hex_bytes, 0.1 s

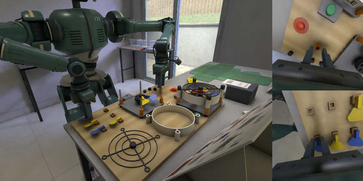R -218 351 539, 2 100 4, 67 2 -74, 20. L 125 325 769, 0 100 0, -54 0 -84, 28. Base. Camera 394, -2 42 91, 100 4 0

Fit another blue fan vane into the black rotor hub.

800802804800800800FFF800800800800800800BE7800800800
